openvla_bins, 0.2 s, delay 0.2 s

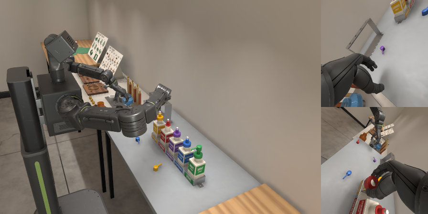R -39 47 1291, -5 89 46, -28 -45 85, 32, tips 13 16 104, 20 61 105, 5 61 105, -9 34 47, -18 34 43. L -267 -38 1677, -4 89 45, -100 -5 1, 45, tips 12 -11 104, 20 -68 105, 5 -68 106, -8 -34 55, -18 -33 50. Base. Camera 829, 4 -89 -45

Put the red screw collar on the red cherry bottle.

142 135 131 128 129 129 56 128 128 128 128 128 128 128 128 128 128 128 128 128 128 128 128 128 128 128 128 128 143 128 128 128 128 128 128 128 128 128 128 128 128 128 128 128 128 128 128
